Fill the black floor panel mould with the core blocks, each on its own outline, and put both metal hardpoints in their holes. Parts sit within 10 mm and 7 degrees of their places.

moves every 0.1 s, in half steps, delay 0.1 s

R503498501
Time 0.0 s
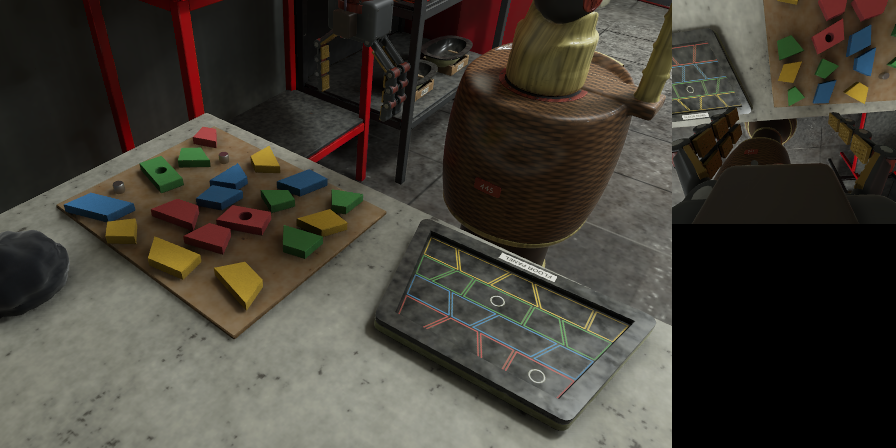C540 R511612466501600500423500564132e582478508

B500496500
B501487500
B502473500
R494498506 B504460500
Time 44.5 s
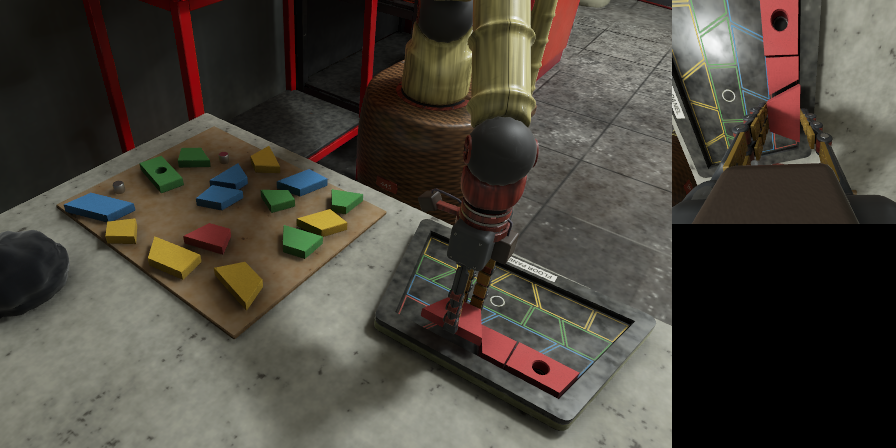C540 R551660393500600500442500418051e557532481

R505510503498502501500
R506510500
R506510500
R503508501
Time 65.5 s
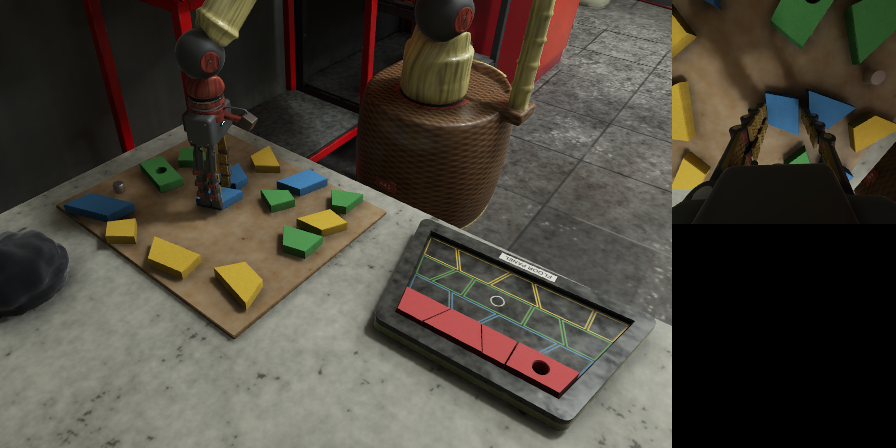C540 R445668477501600500526499596057e506525521

R501502502
hold
hold
R503496501498500501488
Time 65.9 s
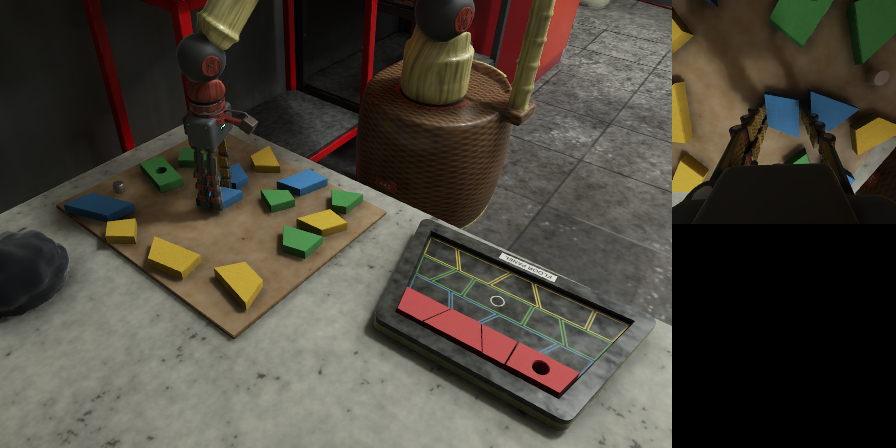C540 R445668477500600500526500596057e506525521

hold
hold
R500496500
hold
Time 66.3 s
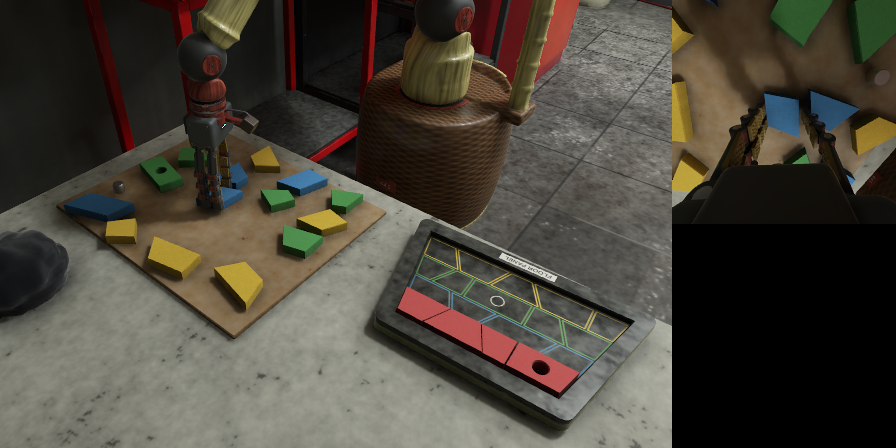C540 R445668477500600499526500596056e506525521

hold
hold
hold
R501498502500500500492
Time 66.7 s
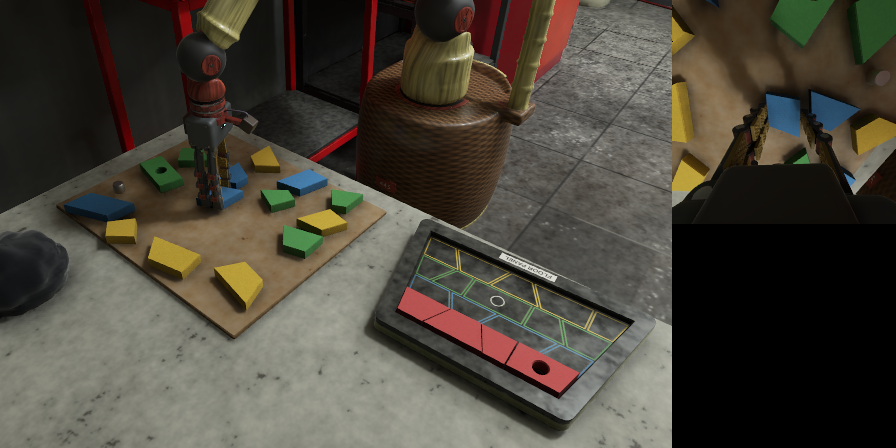C540 R445668477500600500526500596051e506525521

hold
R503496501
R503490501
R503480501500500500504
R503462501
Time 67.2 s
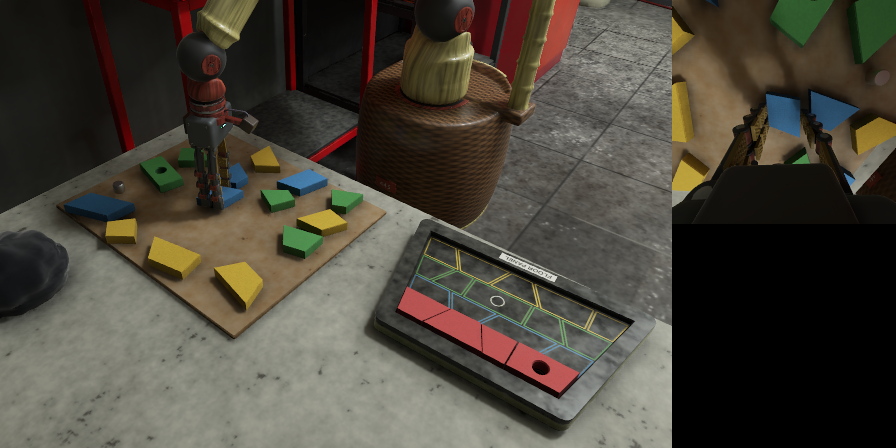C540 R445667477500600500526500596050e507524522

R506446498500498500500
R522436489500490500500
R542438475502480499500
R561450461503470501500
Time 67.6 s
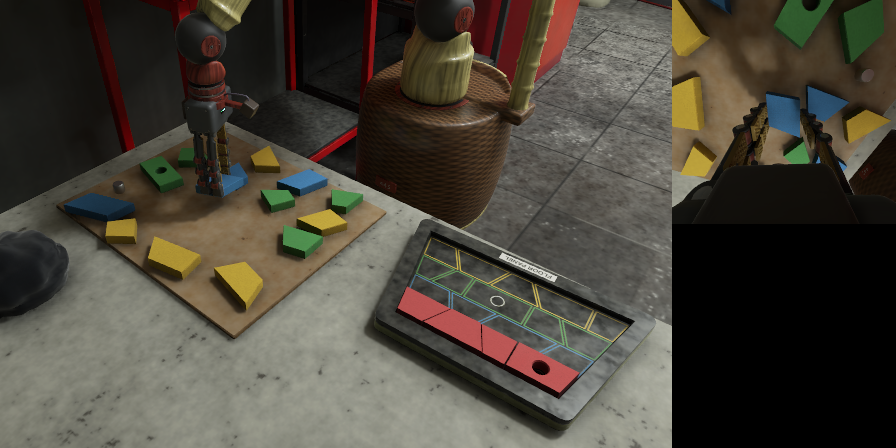C540 R448657476500600499522501598051e514518524

R571468453500464500500
R577484451499460498500
R578490451499458498500
R579496453500458500500
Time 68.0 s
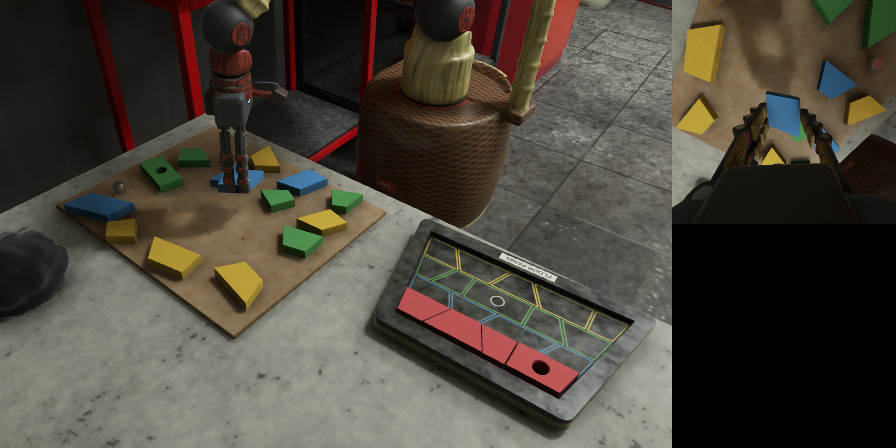C540 R462651466500600500496500600051e523515522

R578496451500460500500
R578498451499460498500
R578498451499460498500
R578498451499460498500
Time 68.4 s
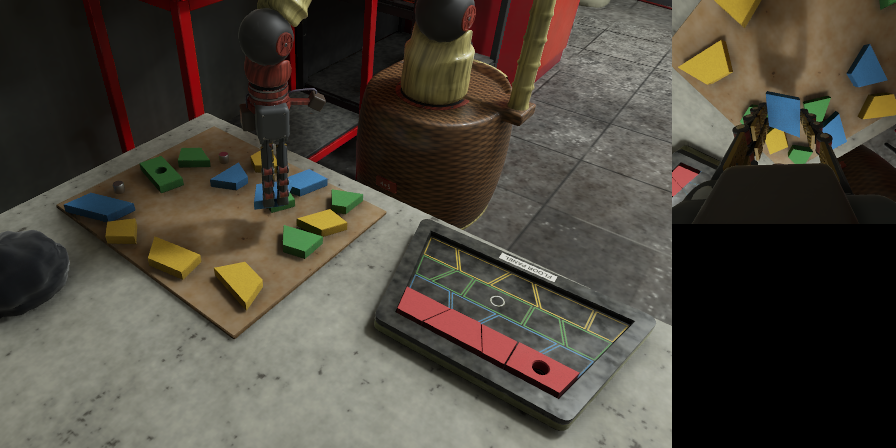C540 R479651455499600501467499594051e530514518

R578496451497458499500
R577496451497458499500
R577496453499460498500
R577496453499460498500
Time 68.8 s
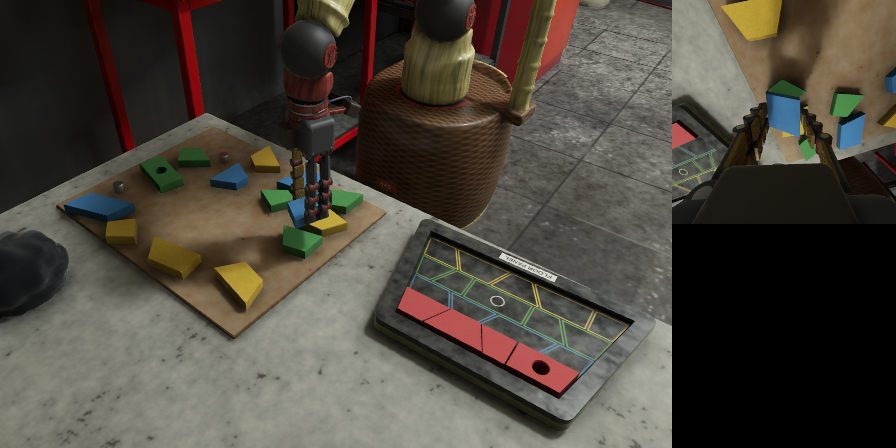C540 R495651445499600500440499580051e536514514

R577496451499460498500
R577496451499460498500
R578498451499460498500
R578498451497458499500
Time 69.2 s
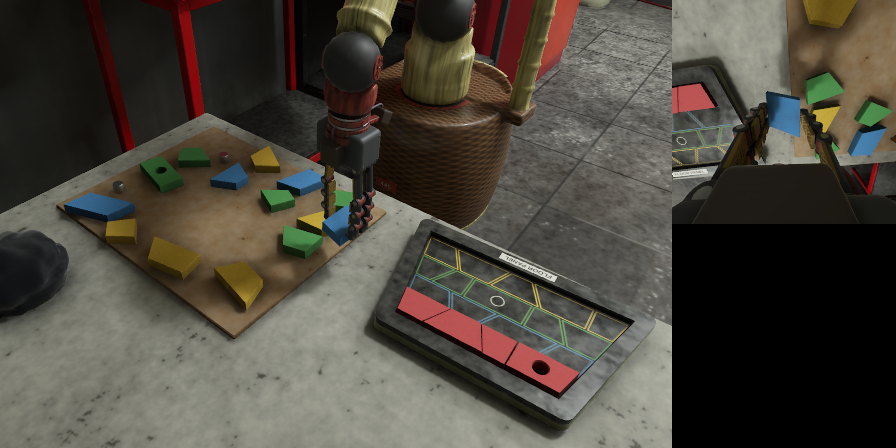C540 R511651434500600501420499560051e542515509

R577496451497458499500
R577496453500460500500
R577498453500460500500
R579498453499460498500
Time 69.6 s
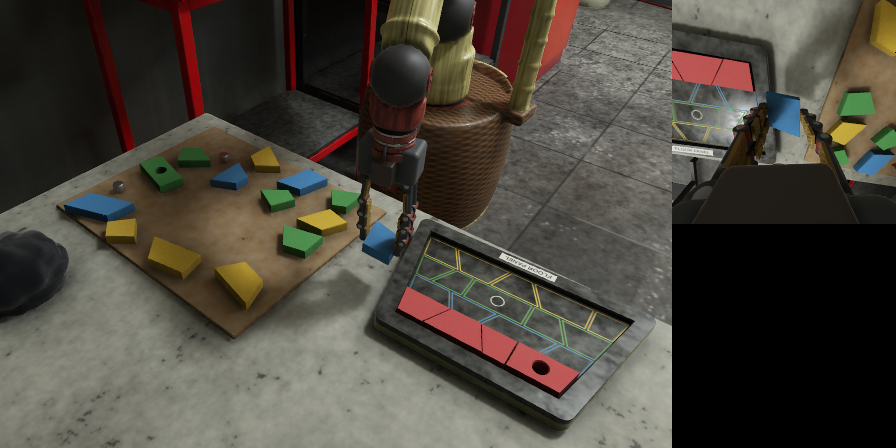C540 R528651424499600501406499533051e549517503

R577496453499460498500
R577496453499460498500
R577494451497458499500
R577496451497458499500
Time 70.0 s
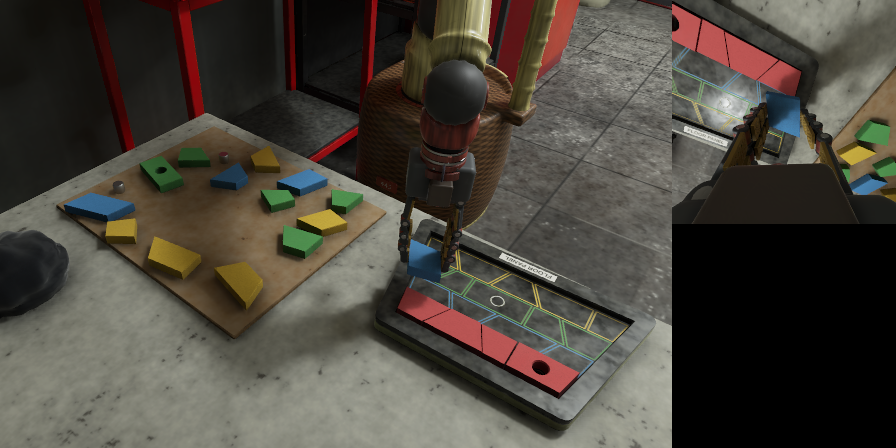C540 R544651413499600501400499505051e555520497

R577496451499460498500
R577498453500460500500
R578496451498460501500
R579498453497460499500
